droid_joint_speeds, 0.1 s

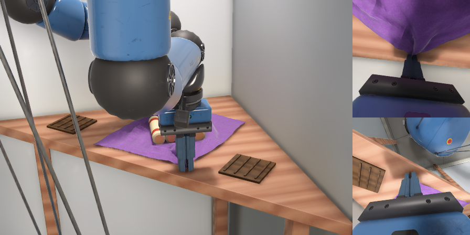R joints -23 -12 99 0 -86 -19, 335 -108 773, 1 0 -100, -66 75 0, 5. L joints -19 21 57 -21 -68 67, 582 119 777, 28 25 -93, -67 75 -1, 2. Torso joints 750. Base. Camera -399 -599 1243, 76 53 -39, 56 -83 -3

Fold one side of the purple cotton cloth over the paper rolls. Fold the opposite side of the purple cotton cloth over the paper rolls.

[0.00, -0.05, 0.11, 0.00, -0.01, 0.00, 0.94, -0.09, -0.16, 0.45, 0.02, -0.30, -0.02, 0.95, 0.000, 0.000, 0.000, 0.00]
